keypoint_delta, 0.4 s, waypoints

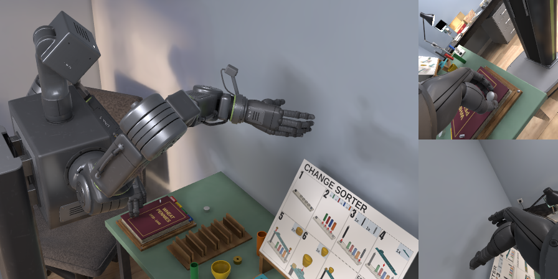R 177 813 1318, 81 27 52, 55 -5 -83, 81, tips 13 -10 103, 18 89 104, 3 90 105, -11 90 102, -24 88 86. L -269 1422 1711, 0 100 1, -34 -1 94, 19, tips 13 -23 105, 20 -55 105, 5 -55 105, -9 -34 54, -18 -33 49. Base. Camera 2208, -1 56 83, 100 2 0

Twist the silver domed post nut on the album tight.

R500500500 L500500501507501482494501518t500488496i500506498m500506498r500500499l501500500 B500500500
